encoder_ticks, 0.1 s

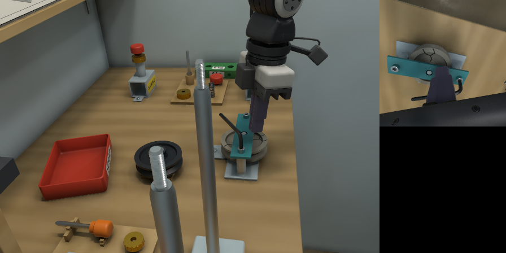R joints 42 107 -100 113 100 -67 16, 702 126 84, 7 11 -99, -79 62 1, 0. Torso joints 615. Base. Camera 458 613 421, 54 -66 -52, -80 -59 -8
2529,3263,911,3331,3191,1281,2234,0,615,0,0,2048

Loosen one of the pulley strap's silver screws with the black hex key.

2456,3272,884,3242,3238,1211,2212,0,615,0,0,2048
